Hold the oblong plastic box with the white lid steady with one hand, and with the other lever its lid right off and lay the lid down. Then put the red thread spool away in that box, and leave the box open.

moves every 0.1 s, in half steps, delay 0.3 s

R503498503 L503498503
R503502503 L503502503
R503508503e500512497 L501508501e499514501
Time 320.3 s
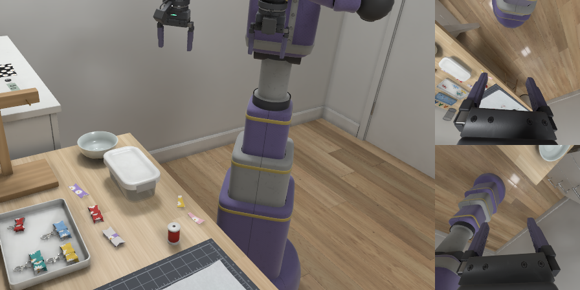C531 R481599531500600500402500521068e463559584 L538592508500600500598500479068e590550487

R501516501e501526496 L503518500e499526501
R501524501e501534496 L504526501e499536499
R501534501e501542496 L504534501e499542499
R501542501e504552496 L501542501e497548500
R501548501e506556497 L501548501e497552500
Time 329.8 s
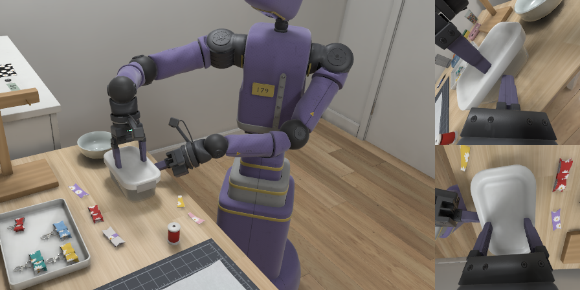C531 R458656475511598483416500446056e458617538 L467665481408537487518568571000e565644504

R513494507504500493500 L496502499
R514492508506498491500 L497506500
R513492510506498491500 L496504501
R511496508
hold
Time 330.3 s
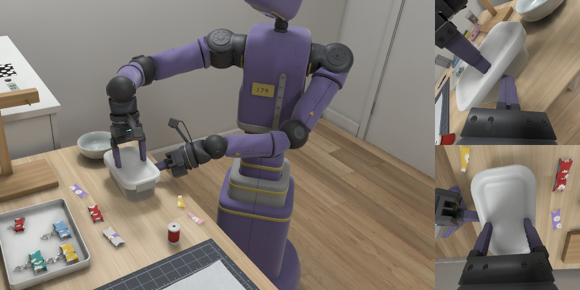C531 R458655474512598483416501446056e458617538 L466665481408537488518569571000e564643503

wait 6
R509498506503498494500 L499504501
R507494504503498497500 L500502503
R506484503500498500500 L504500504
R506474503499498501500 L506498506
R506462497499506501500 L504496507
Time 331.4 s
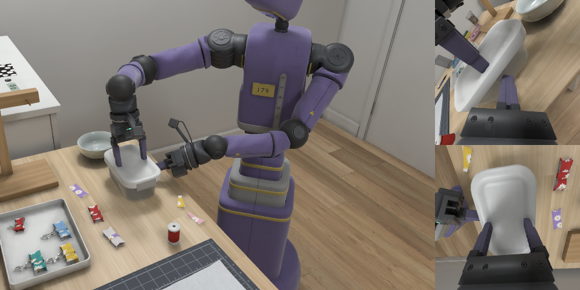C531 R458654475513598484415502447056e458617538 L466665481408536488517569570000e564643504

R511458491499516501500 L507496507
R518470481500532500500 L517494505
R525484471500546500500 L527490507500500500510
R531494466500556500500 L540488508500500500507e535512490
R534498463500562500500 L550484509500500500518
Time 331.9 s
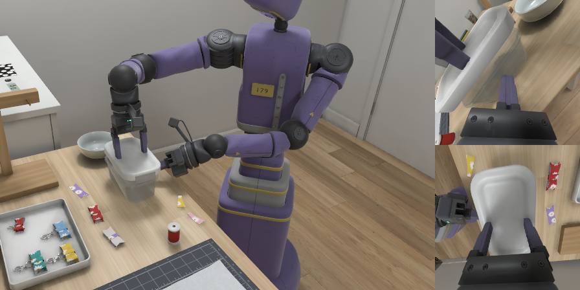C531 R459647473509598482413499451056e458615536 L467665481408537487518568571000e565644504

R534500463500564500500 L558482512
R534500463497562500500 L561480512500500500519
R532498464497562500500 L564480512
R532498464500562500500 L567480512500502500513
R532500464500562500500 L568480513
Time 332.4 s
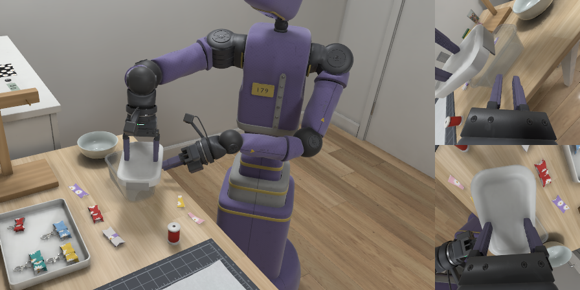C531 R467646463499598480400500503056e463616526 L478661483408537487518568571018e576649503

R534500466499562501500 L564480512500500500500e556500494
R534500466499562501500 L551484511
R531506469500558500500 L535488509
R522524477499544501500 L518494504
R517540486499530501500 L506498503
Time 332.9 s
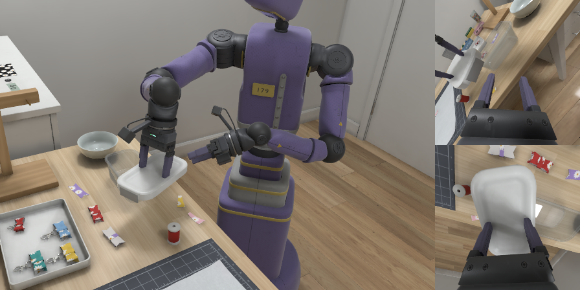C531 R475646452487598484419499559056e474617513 L496656486408537487518568571044e593653503

R510556496499514499500
R504564501499504499500
R501558504e507518501
R501544504
R501526504
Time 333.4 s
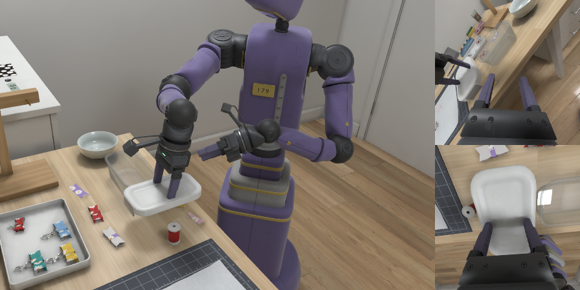C531 R481655446482598490446499584056e483619506 L501655486408538487518568571044e597653503

R503510503499500501490
R503502503499500501490
R503500503500500500490
R501500504500500500497
hold
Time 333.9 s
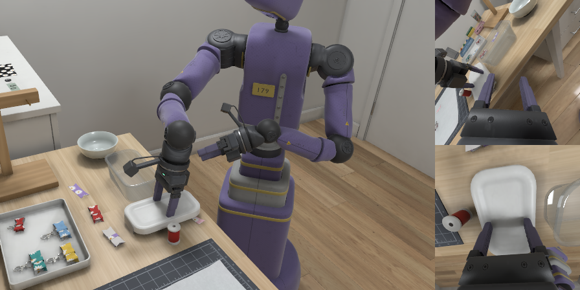C531 R480666446482598489447500585056e484622507 L501655487408538487518568571044e597653503

hold
R503488506
R501474504500498500500
R503456500499496501500 L503498503
R506446494497490503497
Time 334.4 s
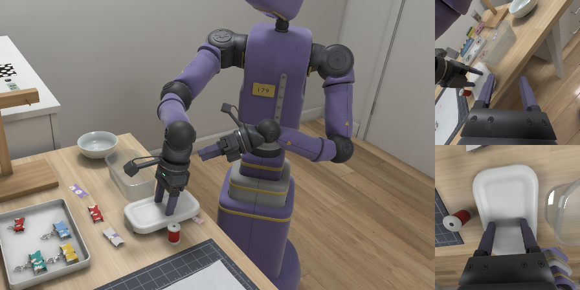C531 R481666446482598489447500585044e484623507 L501655486408537487518568571044e597653503

R511454480493476504497
R515468464489460509500
R519484449483446512500
R522496440480438514500
R523500442480438514500
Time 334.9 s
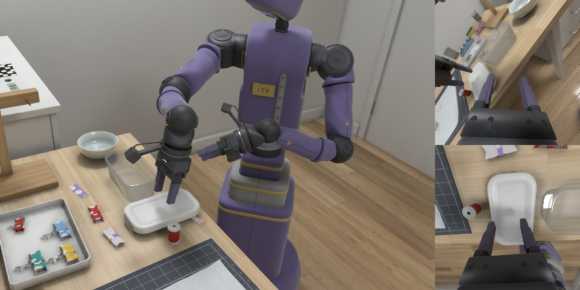C531 R481656443482597485438501579041e484618506 L501655487408537487518568571044e597653503

R522500449482442513500
R518500464486456509500
R512500479490472504500
R506498491494488503500
hold
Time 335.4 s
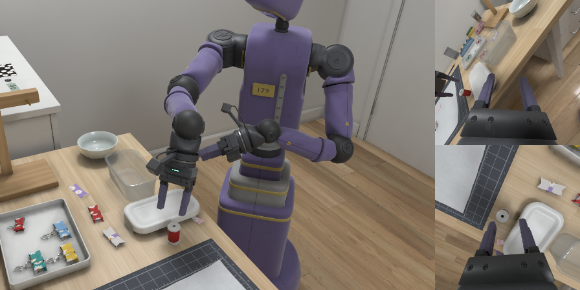C531 R487654427486591460406501534041e489616503 L501655486408538487518568571044e597653503

R503498506
R501498507500500500500
hold
R503500506
R504506507
R504514507
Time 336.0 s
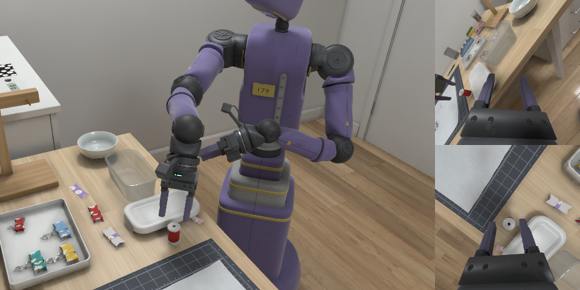C531 R488654423489588455402500522041e491616502 L501655486408537487518568571044e597653503

R501526507
R501538507
R501538507
R503534506
R504522507
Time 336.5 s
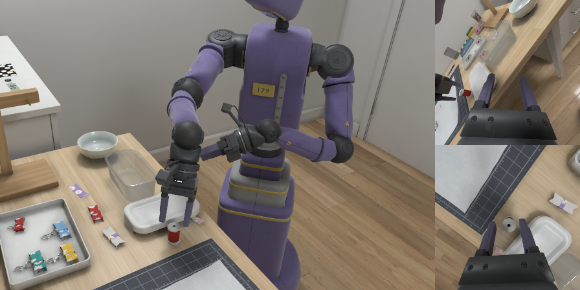C531 R488659423489588455402500522041e491618502 L501655486408538487518568571044e597653503

R503510508
R501502507
hold
hold
R501498507500500500483
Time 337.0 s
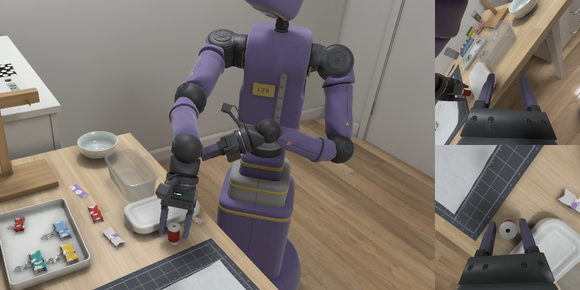C531 R488667423489588455402500522041e493621502 L501655486408537487518568571044e597653503

hold
R504496507
hold
R501496507500500500493
R501498507
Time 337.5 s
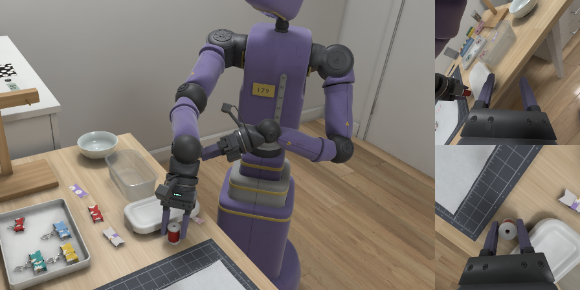C531 R488667423489589455402500522027e494620502 L501655486408537487518568571044e597653503

hold
hold
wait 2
R503484508
R503470508
R501450507500502500500
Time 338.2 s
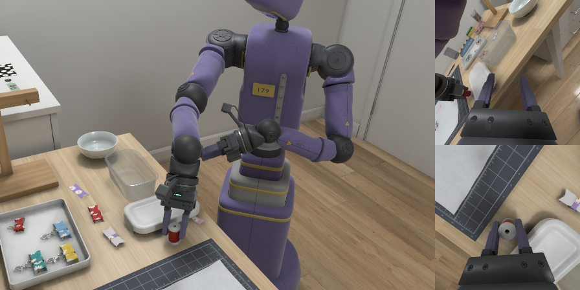C531 R488667423489589455402500522027e494620502 L501655486408537487518568571044e597653503

R501430507500506500500
R495426517500512500500
R486434531500518500500e468478510
R471456553500522500500
R457478573500524500500
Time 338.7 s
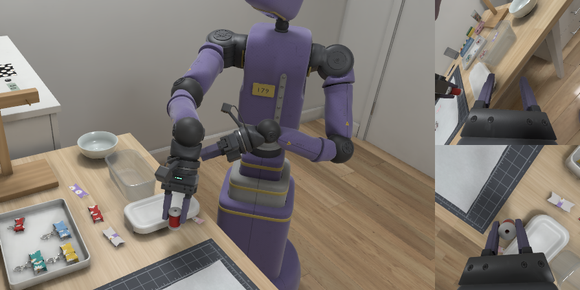C531 R488654424488589455403500525027e491617502 L501655486408537487518568571044e597653503

R450494585500524500500
R446502593500526500500
R446504593500528500500
R447504594503526500500
R449504590503526500500
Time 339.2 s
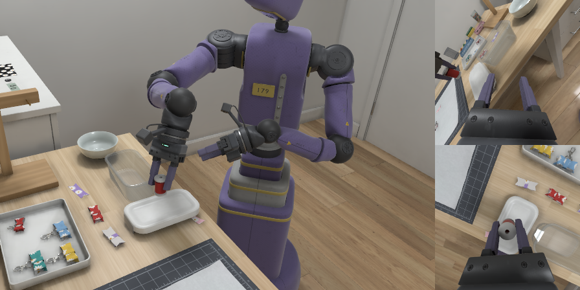C531 R477646441479588458411500545027e475618512 L501655487408537487518568571044e597653503

R454502581501524501500
R465502561500518500500
R478502540501512499500
R492500520
R499498507
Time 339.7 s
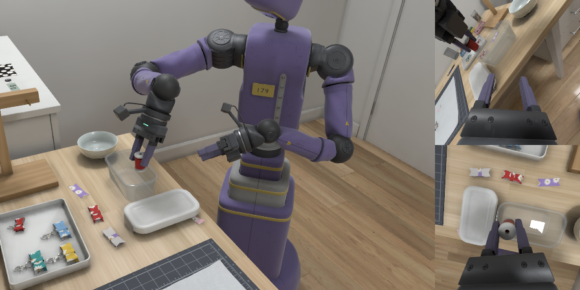C531 R463647465469588464424500565027e461619532 L501655487408538487518568571044e597653503

hold
hold
R503512503
R503528503
R501548501
R501562501e504516504
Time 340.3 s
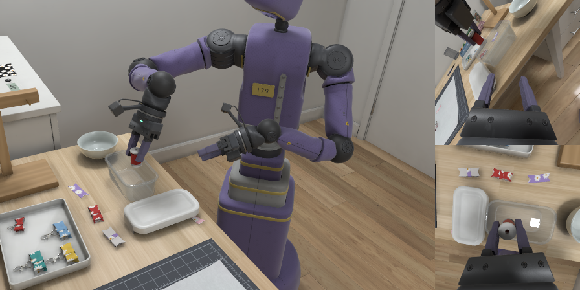C531 R461647468468588466426500568027e459619536 L501655486408538487518568571044e597653503

R503556503
R503542503
R503528503
R503514503500500500512
R503504503
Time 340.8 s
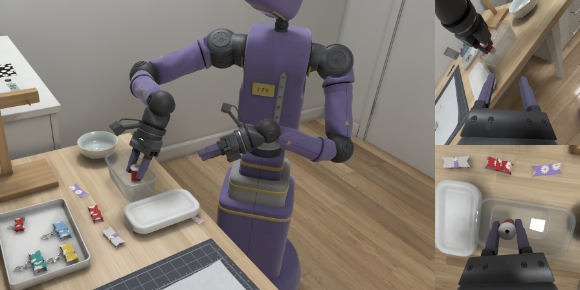C531 R461661468468588466426500568027e460622538 L501655486408538487518568571044e597652503

hold
hold
hold
hold
R501486501
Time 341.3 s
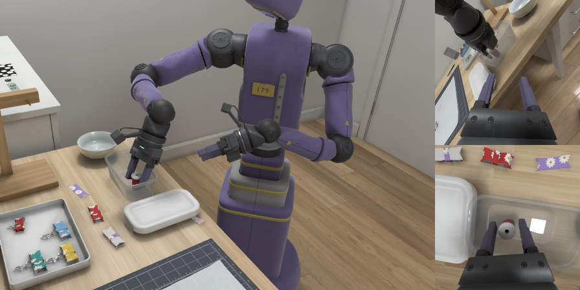C531 R461665468468589466426500568039e460624539 L501655487408538487518568571044e597652503

R501474501
R501456501
R503438503499500501512
R507428507
R510426513500500500525
R516428527
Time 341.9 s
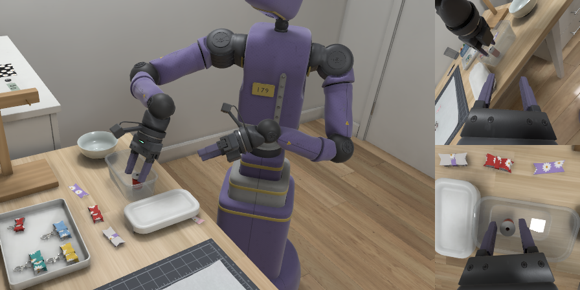C531 R461660468468589466426500567039e459622538 L501655486408538487518568571044e597652503

R523432539500500500505
R527440544
R526448542
R520462534
R514476522
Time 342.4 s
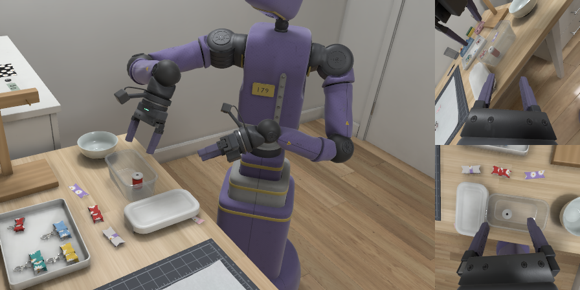C531 R464640474468588465426500567068e457616539 L501655486408537487518568571044e597652503

R509488511
hold
hold
hold
hold
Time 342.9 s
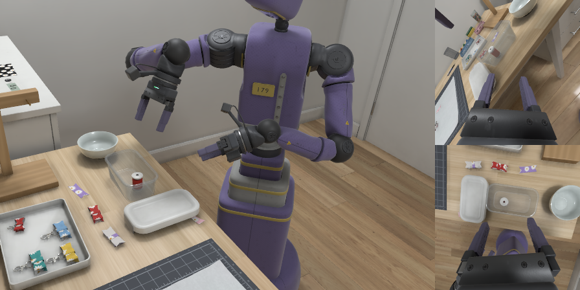C531 R468631481468588465426500567068e456612541 L501655487408538487518568571044e597652503

hold
hold
hold
hold
hold
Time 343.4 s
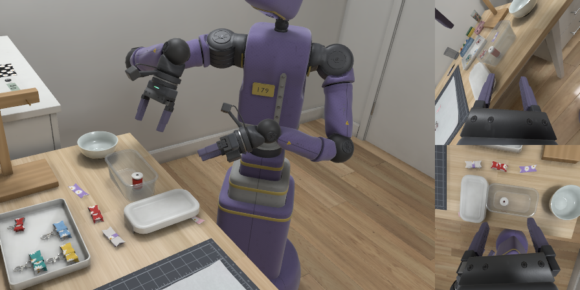C531 R468631481468588465426500567068e456612541 L501655487408538487518568571044e597652503

hold
hold
hold
hold
hold
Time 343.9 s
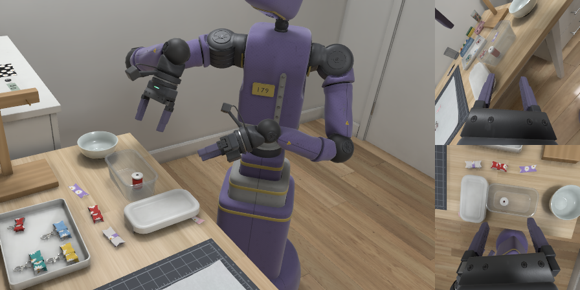C531 R468631481468588465426500567068e456612541 L501655487408538487518568571044e597652503

done
